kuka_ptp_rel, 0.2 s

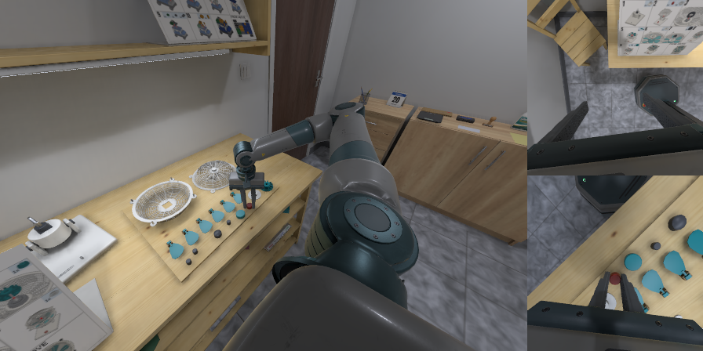R joints 94 79 -113 124 -101 75 -76, 430 -444 26, 0 -1 -100, 84 54 -1, 25. L joints 14 116 5 110 121 -98 21, 378 532 386, 0 0 -100, 0 -100 0, 128. Torso joints 672. Base. Head -56 40. Camera 101 -70 607, 43 -63 -64, -83 -56 0

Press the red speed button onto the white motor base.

R: PTP_REL {A1 1.00, A2 0.47, A3 0.87, A4 0.44, A5 1.12, A6 1.48, A7 -0.34}
R: GRIP(0.6)
